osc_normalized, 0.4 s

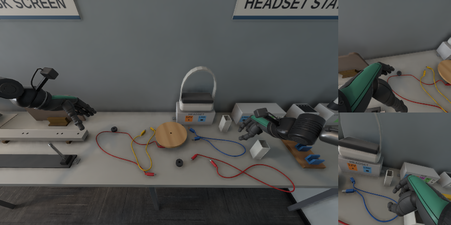R 477 -303 103, 13 32 -94, 95 -31 2, 16, tips 15 25 125, 15 69 126, 6 43 74, -10 40 66, -21 39 59. L 490 319 177, -12 -49 -87, -96 -18 23, 96, tips 15 12 123, 21 -106 124, 4 -106 125, -13 -107 122, -28 -104 102. Base. Head 0 35. Camera 135 0 521, 75 0 -66, 0 -100 0

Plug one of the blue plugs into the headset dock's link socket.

[0.200, 0.465, -0.097, 0.253, -0.104, -0.356, 0.84, 0.003, 0.067, -0.009, 0.004, -0.059, -0.009, 0.000, 0.001, -0.011, -0.001, 0.000, -0.009, 0.003, -0.001, -0.006, 0.000, 0.000, 0.000, 0.000, 0.000, 0.000, -1.00, 0.000, 0.000, 0.000, 0.000, 0.000, 0.000, 0.000, 0.000, 0.000, 0.000, 0.000, 0.000, 0.000, 0.000, 0.000, 0.000, 0.000, 0.000, 0.000, 0.000]
